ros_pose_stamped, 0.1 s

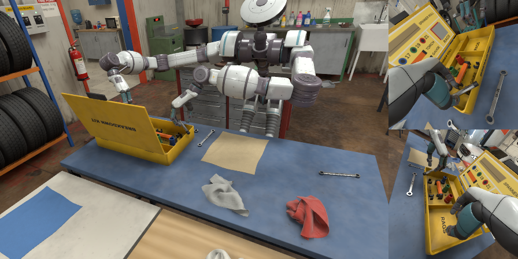R 695 -596 160, -1 0 -100, 59 81 0, 36, tips 22 30 153, 30 86 155, 6 87 155. L 685 -249 115, 0 0 -100, -74 68 0, 28, tips 22 -33 153, 30 -82 155, 6 -82 154. Base. Camera 1564 294 668, -76 -41 -51, -44 89 -7
right_pose: {position: {x: 0.6946, y: -0.5960, z: 0.1602}, orientation: {x: -0.309, y: -0.951, z: 0.000, w: 0.004}}
right_gripper: {position: 0.0361}
right_thumb: {thumb_x: 0.0218, thumb_y: 0.0300, thumb_z: 0.1530}
right_index: {index_x: 0.0301, index_y: 0.0863, index_z: 0.1546}
right_middle: {middle_x: 0.0056, middle_y: 0.0867, middle_z: 0.1548}
left_pose: {position: {x: 0.6852, y: -0.2491, z: 0.1153}, orientation: {x: -0.401, y: 0.916, z: -0.001, w: 0.001}}
left_gripper: {position: 0.0281}
left_thumb: {thumb_x: 0.0218, thumb_y: -0.0331, thumb_z: 0.1527}
left_index: {index_x: 0.0297, index_y: -0.0818, index_z: 0.1547}
left_middle: {middle_x: 0.0056, middle_y: -0.0815, middle_z: 0.1542}
base: {forward: 0.0000, left: 0.0000, turn_left: 0.000}

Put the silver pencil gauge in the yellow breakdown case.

right_pose: {position: {x: 0.6946, y: -0.5957, z: 0.1601}, orientation: {x: -0.309, y: -0.951, z: 0.000, w: 0.004}}
right_gripper: {position: 0.0359}
right_thumb: {thumb_x: 0.0217, thumb_y: 0.0301, thumb_z: 0.1530}
right_index: {index_x: 0.0301, index_y: 0.0858, index_z: 0.1546}
right_middle: {middle_x: 0.0056, middle_y: 0.0866, middle_z: 0.1548}
left_pose: {position: {x: 0.6849, y: -0.2501, z: 0.1142}, orientation: {x: -0.397, y: 0.918, z: -0.001, w: 0.000}}
left_gripper: {position: 0.0239}
left_thumb: {thumb_x: 0.0217, thumb_y: -0.0351, thumb_z: 0.1528}
left_index: {index_x: 0.0297, index_y: -0.0811, index_z: 0.1545}
left_middle: {middle_x: 0.0060, middle_y: -0.0810, middle_z: 0.1540}
